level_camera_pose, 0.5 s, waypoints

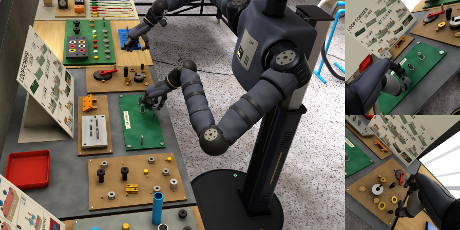R -102 778 1488, 0 100 0, -93 0 -36, 25, tips 16 19 107, 16 75 108, 6 44 74, -10 40 67, -21 39 59. L -6 835 1151, -2 100 2, 100 2 -6, 16, tips 15 -31 124, 24 -62 126, 7 -62 125, -10 -43 56, -22 -42 51. Base. Camera 890, 5 60 80, 100 -8 0
R475694622500600500407500464025t500500500i500500500m500500500r500500500l500500500 L499709538498600502600502494016t500500500i500500500m500500500r500500500l500500500 B500500500

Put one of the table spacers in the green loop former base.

Rr500500501l500499501 L499714538498600502600502494001t503487497i499506498m500506498l501500500
